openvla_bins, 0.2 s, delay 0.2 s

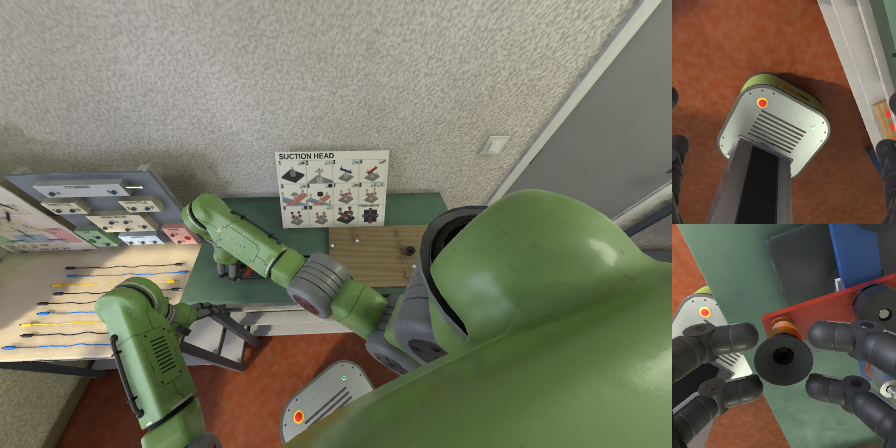R -294 134 709, 0 62 78, 26 -76 60, 27, tips 18 -21 130, 18 21 131, -18 21 130, -18 -21 130. L -387 305 620, 0 62 78, 44 -70 56, 126, tips 18 74 147, 18 -74 147, -18 -74 147, -18 74 147. Base. Head -35 52. Camera 746, 0 -62 -79

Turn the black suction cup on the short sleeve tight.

128 128 128 128 131 131 36 128 131 128 128 125 128 128 125 128 128 131 128 128 128 128 128 128 128 255 128 128 128 128 128 128 128 128 128 128 128 128 128 128 128 128 128
